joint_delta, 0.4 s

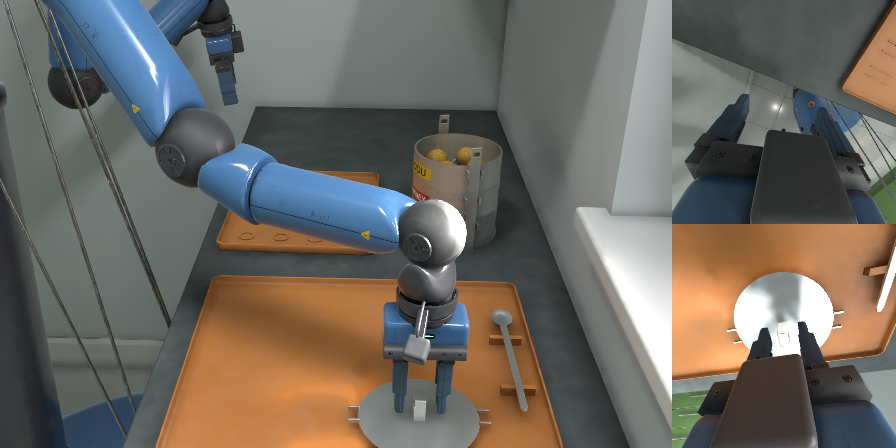R joints 37 32 58 0 -90 -118, 513 -543 858, 0 0 -100, 99 -16 0, 39. L joints 32 -15 139 0 -113 -32, 303 356 967, 15 9 -99, 1 -100 -9, 94. Torso joints 740. Base. Camera 308 -1314 1494, 12 88 -45, 99 -13 0

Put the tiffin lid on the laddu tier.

R500501488500513500461 B500500500
